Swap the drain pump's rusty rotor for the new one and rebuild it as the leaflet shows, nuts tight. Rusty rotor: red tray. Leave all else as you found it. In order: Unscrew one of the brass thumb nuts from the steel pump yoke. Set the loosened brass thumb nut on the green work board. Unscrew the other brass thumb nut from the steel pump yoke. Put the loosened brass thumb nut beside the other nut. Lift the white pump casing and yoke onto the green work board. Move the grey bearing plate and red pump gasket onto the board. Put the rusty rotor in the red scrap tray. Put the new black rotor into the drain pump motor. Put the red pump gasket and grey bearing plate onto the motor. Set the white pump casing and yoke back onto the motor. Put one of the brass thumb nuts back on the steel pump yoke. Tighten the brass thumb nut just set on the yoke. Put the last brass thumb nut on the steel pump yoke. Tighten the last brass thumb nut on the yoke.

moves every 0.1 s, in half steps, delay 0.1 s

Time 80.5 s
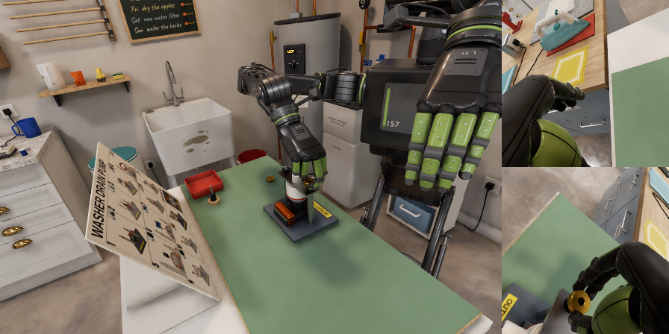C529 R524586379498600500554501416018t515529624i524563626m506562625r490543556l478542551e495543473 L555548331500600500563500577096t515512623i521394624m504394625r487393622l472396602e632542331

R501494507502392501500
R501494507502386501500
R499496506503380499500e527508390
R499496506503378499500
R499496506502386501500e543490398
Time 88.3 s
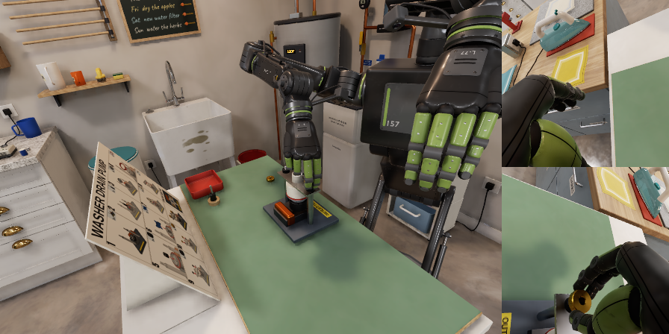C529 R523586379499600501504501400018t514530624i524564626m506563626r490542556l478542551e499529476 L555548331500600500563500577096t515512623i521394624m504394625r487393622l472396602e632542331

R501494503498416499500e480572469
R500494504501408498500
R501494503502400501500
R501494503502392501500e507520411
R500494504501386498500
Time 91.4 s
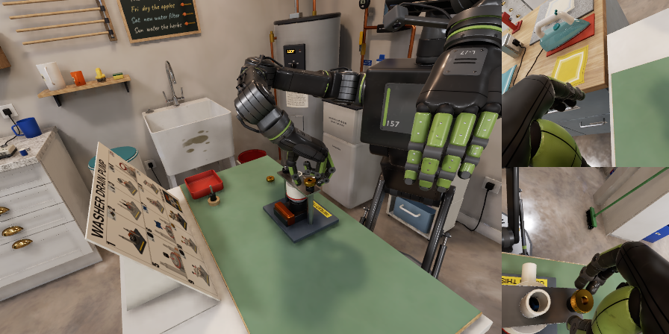C529 R523586379499600501599502486031t514524624i524569626m506571625r490540563l478540557e501535450 L555548331500600500563500577096t515512623i521394624m504394625r487393622l472396602e632542331

R504494500497620496500m500499500r500500502e494472599
R504494500497610496500l500500502
R507494499497598496500e521444554
R507496499497588496500
R507496499497580496500l501499501
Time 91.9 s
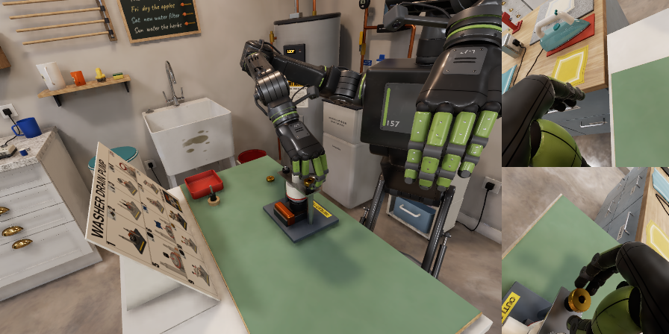C529 R523585379500600501541501409030t514524624i524570626m506570625r490540566l478540559e500526473 L555547331500600500563500577096t515512623i521394624m504394625r487393622l472396602e632542331

R507498499499574497500e561406492
R507498499501570498500
R506498501500568500500e574416467
R505498503501566498500e551450468
R504500502501564498500e526480469
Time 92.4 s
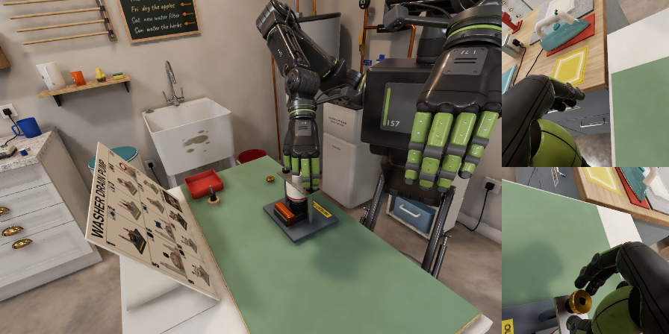C529 R524585379500600500476500403030t514524624i524570626m506570625r490540566l479539560e517503471 L556548331500600500563500577096t515512623i521394624m504394625r487393622l472396602e632542331

R500500500501570498500e506500463
R500500500503590499500e494516444
R500498500501608498500e485530422
R503500499501618498500e492534405
R502500501501622498500
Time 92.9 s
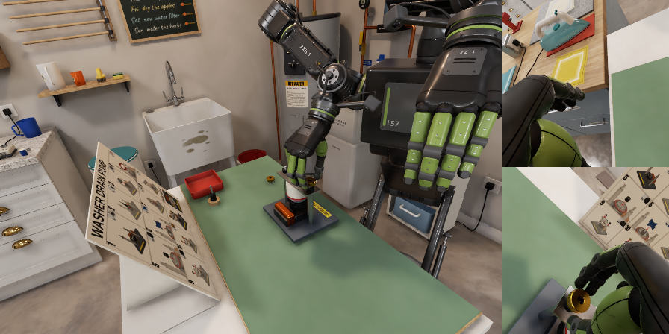C529 R523585379500600500413500451030t514524624i524570626m506570625r490540566l479539560e518503459 L555547331500600500563500577096t515512623i521394624m504394625r487393622l472396602e632542331

R504500502503622499500
R504498502503622499500e536522408
R504500502502622496500
R501502503502622496500
R501500503502622496500
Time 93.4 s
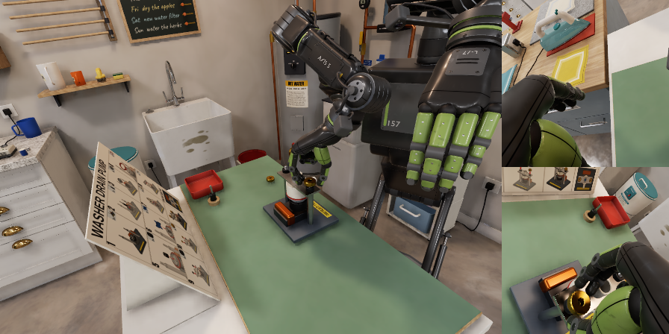C529 R524585379500600499418500557030t514524624i524570626m506570625r490540566l479539560e525509435 L556548331500600500563500577096t515512623i521394624m504394625r487393622l472396602e632542331

R501500503501610498500
R501498503501566498500
hold
R503498504500502500500
hold
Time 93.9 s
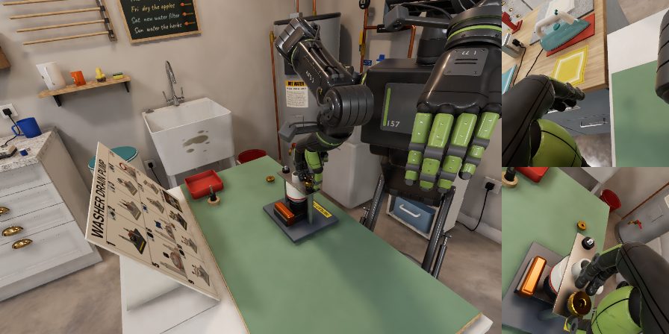C529 R524585379500600501468500595030t514524624i524570626m506570625r490540566l479539560e527515427 L556548331500600500563500577096t515512623i521394624m504394625r487393622l472396602e632542331

hold
R499500502
hold
R499500502
hold
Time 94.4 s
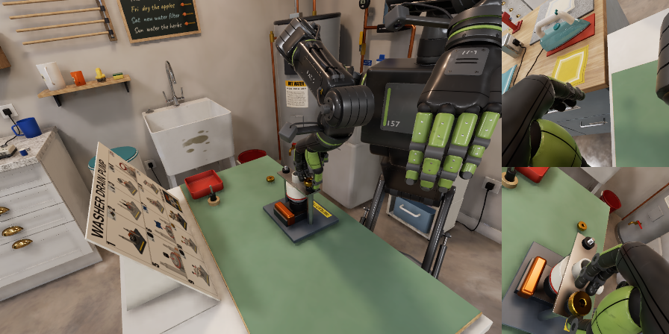C529 R524585379500600501468499595030t514524624i524570626m506570625r490540566l479539560e527515426 L556548331500600500563500577096t515512623i521394624m504394625r487393622l472396602e632542331

hold
Rt501502500i500498500m500499500
R501498503500498500500t501506500i500494500m500495500
R501498503500496500500
R501498503500494500500t500500499i500494500m500495500
R500498504500494500500t500499500i500494500m500495500
R500498504500494500500i500494500m500495500
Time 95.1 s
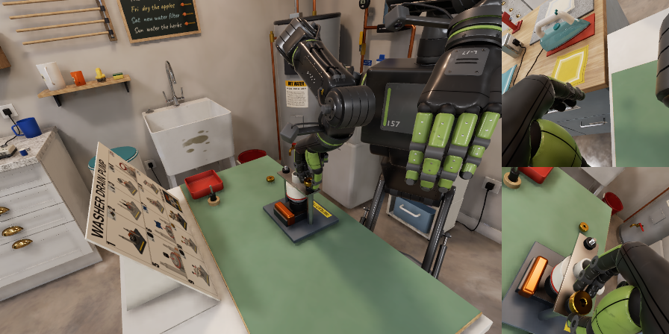C529 R524585379500600501465499594022t515527625i524564626m506564625r490540566l479539560e527515426 L556548331500600500563500577096t515512623i521394624m504394625r487393622l472396602e632542331

R501498503498488499500i499500499m500495500
R502498501497470501500t500505499i499497499m500499499
R502498501499450502500t501511497i499494498m500498498r500500499l500500499
R502498501499420502500t501514497i499491498m500496498r500500497l500500497e497476526
R502498501499394502500t500511498i499492498l501500497
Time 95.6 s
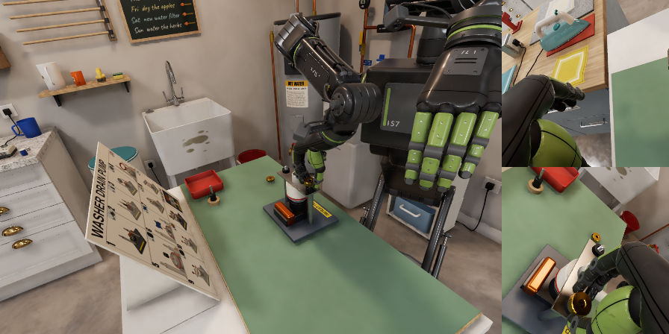C529 R523585379500600500445500583020t515526624i524561626m506561625r490540566l479539559e526514429 L556548331500600500563500577096t515512623i521394624m504394625r487393622l472396602e632542331

R501496503499382502500t500510498r500500497
R501496503500380500500t501511497i498490497m499495498r500500497l501501497e463486573
R504498502500380500500t501513497m499494498
R505496503497380501500t501514496m500494497r500500497l500500498e445510593
R504496505497380501500i498489496r500500497l500500498
